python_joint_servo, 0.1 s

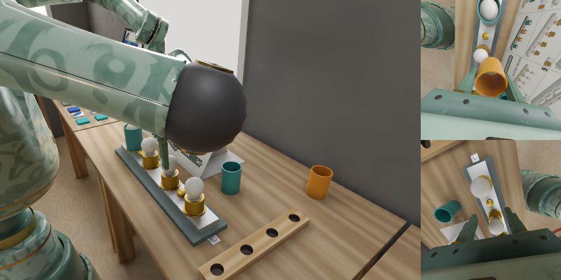R joints 74 51 -88 121 -140 102 135, 377 -206 952, 0 0 -100, -99 11 0, 60. L joints 105 4 -111 92 122 -82 18, 418 -29 1011, 1 -1 -100, 100 0 1, 57. Torso joints 393. Base. Camera 105 -676 1298, 54 70 -48, 80 -60 2
right.servo_j([1.291, 0.890, -1.536, 2.111, -2.450, 1.782, 2.363])
right.gripper.move(0.060)
left.servo_j([1.826, 0.078, -1.945, 1.614, 2.138, -1.423, 0.309])
left.gripper.move(0.057)
torso.move(0.393)
base.move(0.000, 0.000, 0.000)

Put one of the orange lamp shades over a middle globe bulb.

left.servo_j([1.813, 0.097, -1.972, 1.707, 2.069, -1.376, 0.375])
left.gripper.move(0.052)
base.move(0.000, 0.000, 0.001)
